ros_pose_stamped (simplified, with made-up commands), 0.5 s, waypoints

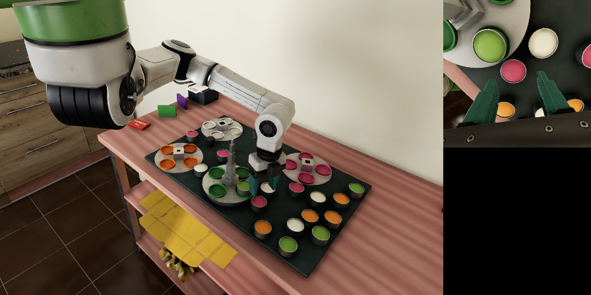R 692 -123 94, -1 0 -100, 93 -36 -1, 57. Base. Camera 165 -449 684, 58 55 -59, 70 -71 2
pose: {position: {x: 0.6921, y: -0.1230, z: 0.0938}, orientation: {x: -0.825, y: -0.565, z: 0.003, w: 0.002}}
gripper: {position: 0.0565}
base: {forward: 0.0000, left: 0.0000, turn_left: 0.000}

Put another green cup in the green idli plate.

pose: {position: {x: 0.7134, y: -0.2816, z: 0.0810}, orientation: {x: -0.728, y: -0.686, z: -0.001, w: 0.000}}
base: {forward: 0.0000, left: 0.0001, turn_left: 0.000}
